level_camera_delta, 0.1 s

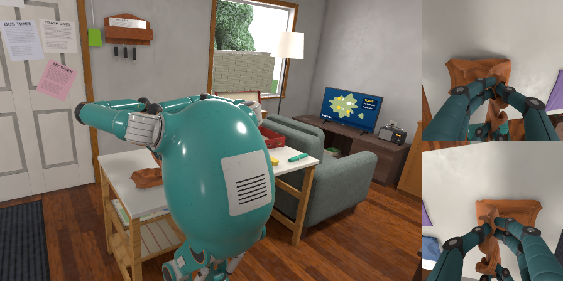R -206 536 1203, 11 98 14, -82 17 -55, 1, tips 0 -10 145, 12 10 146, -12 7 147. L -270 537 1297, 18 98 4, 82 -17 55, 0, tips 0 13 144, 12 -2 145, -12 -3 146. Base. Camera 684, 2 34 94, 100 -6 0

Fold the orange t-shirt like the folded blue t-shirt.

R498501498500500499499t500523488i500484493m500480489 L498501498500500499500t500478488i500516491m500518490
